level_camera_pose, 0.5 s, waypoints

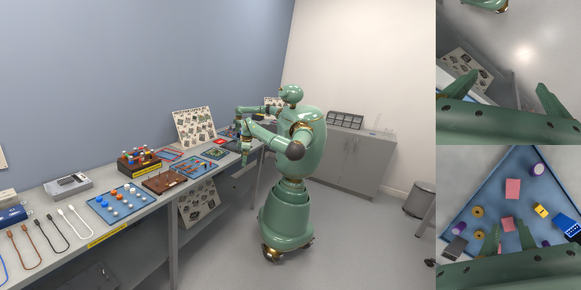R 231 600 1936, -1 100 0, 39 0 -92, 32. L 181 504 1066, -1 100 0, -7 0 -100, 110. Base. Camera 627, 2 37 93, 100 -7 0
R558650734499600500539500408032 L545626517499600500493500400110 B500500500

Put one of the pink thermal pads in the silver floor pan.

R558652734
